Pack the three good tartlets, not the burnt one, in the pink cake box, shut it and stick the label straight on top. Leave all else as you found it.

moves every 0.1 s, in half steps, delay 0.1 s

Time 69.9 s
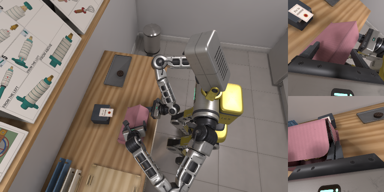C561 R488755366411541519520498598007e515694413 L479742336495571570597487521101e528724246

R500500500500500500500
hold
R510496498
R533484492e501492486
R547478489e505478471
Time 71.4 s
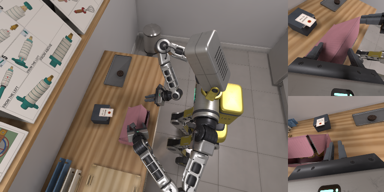C561 R492748384413549509510499600020e520679429 L479746336479564574598508521080e536721241

R464472535501472482500 L498518500505500528500
R471470528501470482510 L498518500505500526496
R473470527501470482500e574486590 L500518498504500524500
R478476522499476486500e556504571 L500518498504500522500
R488488510e527506534 L500516500503500518500
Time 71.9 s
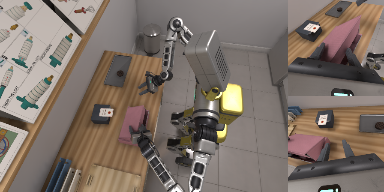C561 R482740394424564485481500598040e541668462 L479751336463551577592533522068e543714237

R496498501502496498500 L504516499504500511497
L506514497500500502509
R500500500500500500500 L508512497496500491503
L509510496494500479500
L511510496495500474511
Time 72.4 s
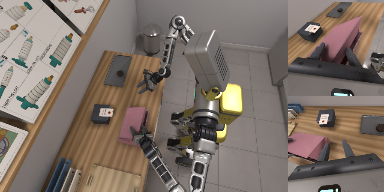C561 R482739394425564484479500598040e542668463 L481753336464552577592532522069e544713237

L515514495496500478500
L517518495494500481500
L517518495494500477500
L514516497495500472505
L510516498495500472500
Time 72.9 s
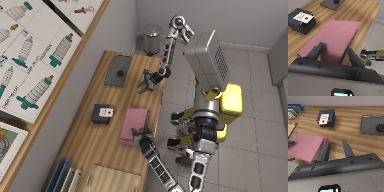C561 R482739394425564484479500598040e542668463 L485757335476561575597513521086e543715237

L508516499494500479500
L504514499495500485500
L502514500498500490500
L502514498499500494500
L502512498
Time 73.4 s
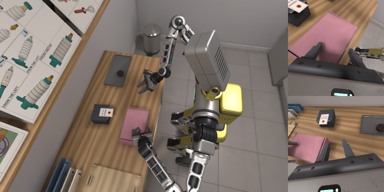C561 R482739394425564484479500598040e542668463 L486760335483566573598503521086e541719239

hold
hold
hold
R489502494509488504500e493516505 L490468488
R477504488518476511503e488522502 L473438475500502500460
